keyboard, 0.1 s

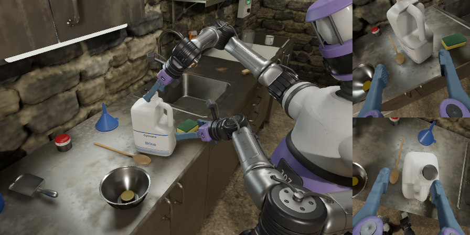R -82 416 834, -54 79 28, 47 0 89, 80. L 44 513 733, -63 44 64, 71 0 70, 100. Camera 715, 0 53 85, 100 1 0

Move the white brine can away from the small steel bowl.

R> d3 r2 w9 i1 e2 j1
